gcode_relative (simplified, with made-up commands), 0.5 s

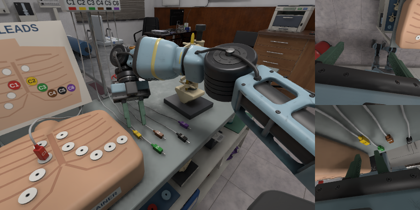R 547 -173 54, -67 19 -72, -26 -97 -1, 33. L 410 336 287, 0 0 -100, 0 -100 0, 110. Base. Head -32 33. Camera 231 -48 338, 70 -45 -55, -54 -84 0

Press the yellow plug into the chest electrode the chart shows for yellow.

T1 G91 G1 X0.8 Y0.0 Z-7.8 A-0.3 B1.1 C-0.5 S32.8
